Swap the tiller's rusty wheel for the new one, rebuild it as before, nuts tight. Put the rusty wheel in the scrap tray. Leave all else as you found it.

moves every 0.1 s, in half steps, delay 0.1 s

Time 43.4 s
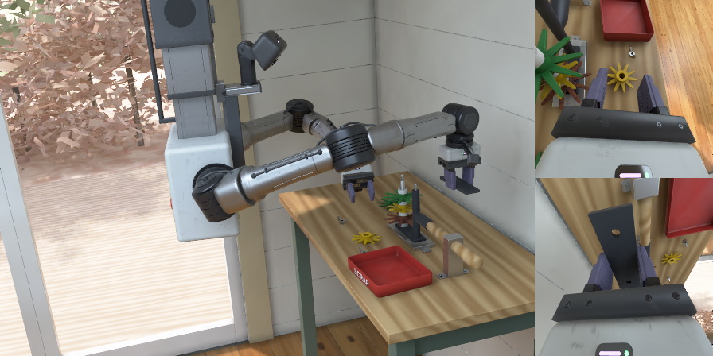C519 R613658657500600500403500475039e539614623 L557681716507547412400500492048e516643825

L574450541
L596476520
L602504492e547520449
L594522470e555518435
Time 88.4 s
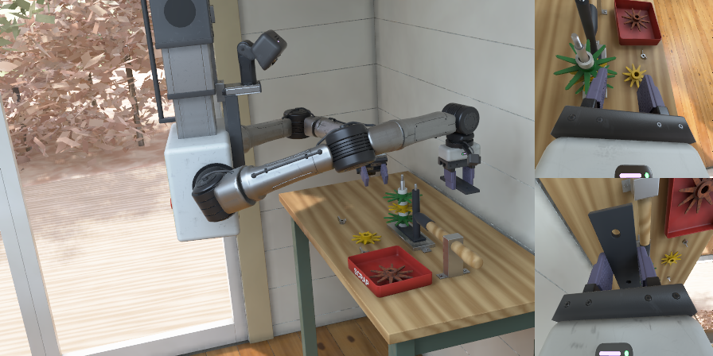C519 R613658657500600500403500475039e539614622 L566675721507547412400500492048e514651828

L459574446
L479574445
L491570451
L498556463
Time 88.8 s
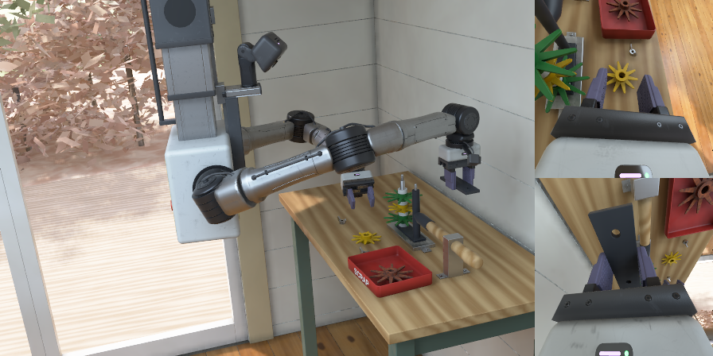C519 R613658657500600500403500475039e539615623 L556690711507547412400500493048e517654824

L501536476
L501518489
hold
hold
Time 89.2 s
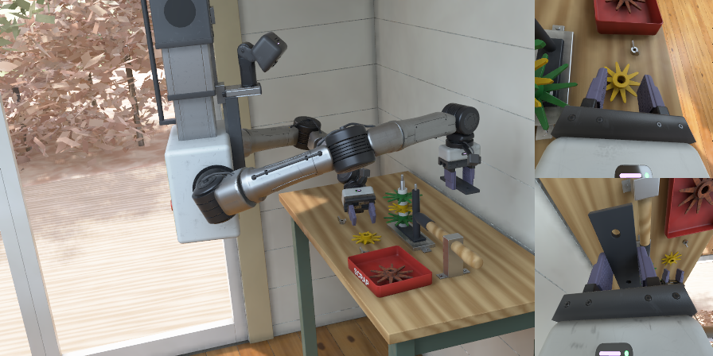C519 R613658657500600500403500475039e539615623 L555699705506547412400500493048e521658819

hold
hold
Re500490497 L503516482
L505532468
L504534466
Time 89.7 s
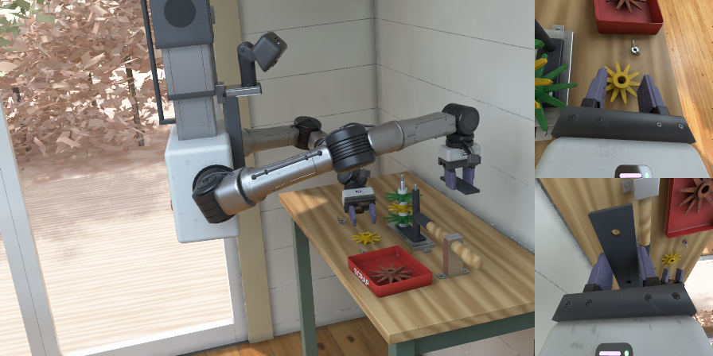C519 R613658657500600500403500475039e539614623 L556700704506547412400500493048e521658817

L501528476
L500514487
hold
hold
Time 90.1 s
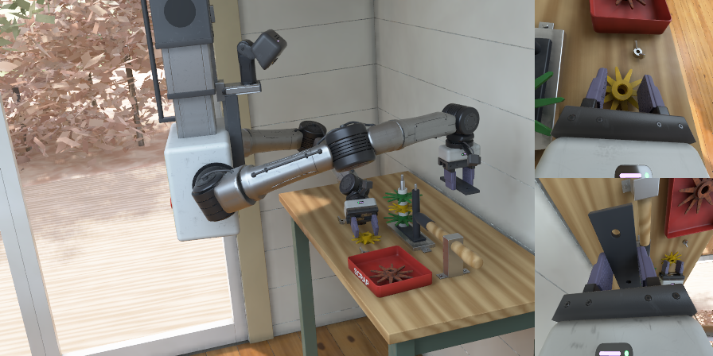C519 R613658657500600500403500475039e539614623 L556706698506547412400500493048e524661812

L501498502502500499460
L500498500500500500460
L500500500500500500460
L500502500
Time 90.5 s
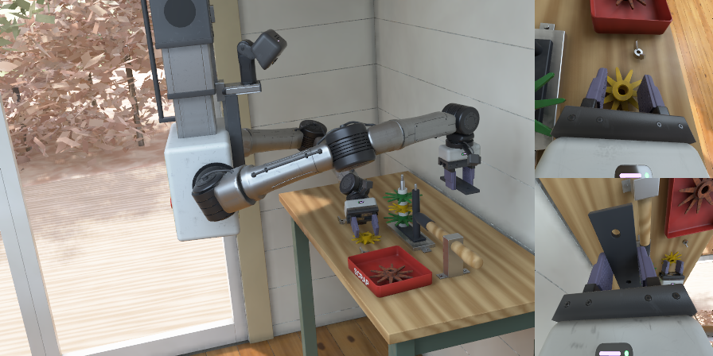C519 R613658657500600500403500475039e539614623 L556705698506547412400500493048e525660812

L500500500500500500460
hold
hold
hold
